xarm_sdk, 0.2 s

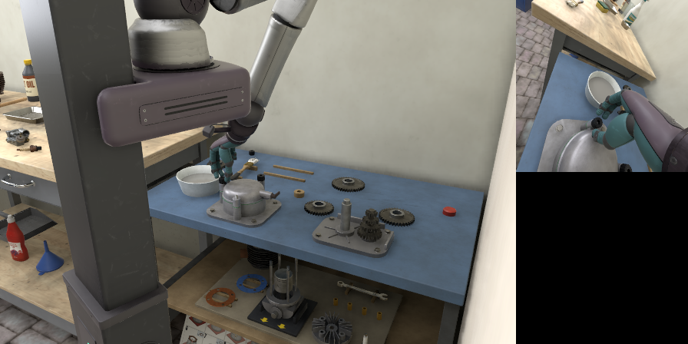R 352 294 92, 0 0 -100, 8 100 0, 27, tips 15 26 124, 23 68 126, 6 68 125, -10 40 66, -22 39 60. Base. Camera -314 -638 572, 60 70 -38, 76 -65 -1
arm.set_servo_cartesian([351.5, 294.1, 92.1, 180.0, 0.2, 175.4])
arm.set_gripper_position(241)
arm.move_thumb(14.9, 25.7, 124.4)
arm.move_index(23.4, 67.9, 125.6)
arm.move_middle(6.2, 67.9, 124.9)
arm.move_ring(-10.0, 40.4, 66.4)
arm.move_little(-21.6, 38.8, 59.7)
base.move(0.0, 0.0, 0.0)

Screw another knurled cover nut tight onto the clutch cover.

arm.set_servo_cartesian([352.4, 294.1, 90.4, 179.6, 0.1, 172.9])
arm.set_gripper_position(129)
arm.move_thumb(14.9, 30.7, 124.4)
arm.move_index(23.4, 61.9, 125.6)
arm.move_middle(6.2, 57.9, 124.9)
arm.move_little(-21.3, 38.7, 59.8)
base.move(0.1, 0.0, 0.0)
